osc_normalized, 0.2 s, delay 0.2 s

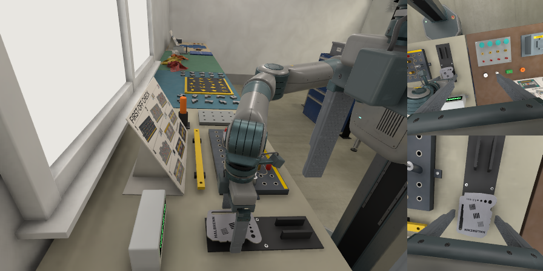R 623 218 18, 0 0 -100, 0 100 0, 119. L 570 431 313, 0 0 -100, 0 100 0, 128. Base. Camera 746 581 485, -9 -87 -49, -100 7 6

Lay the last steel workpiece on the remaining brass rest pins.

[-0.003, -0.002, 0.002, 0.000, 0.000, 0.000, -0.23, 0.000, 0.000, 0.000, 0.000, 0.000, 0.000, -1.00, 0.000, 0.000, 0.000]
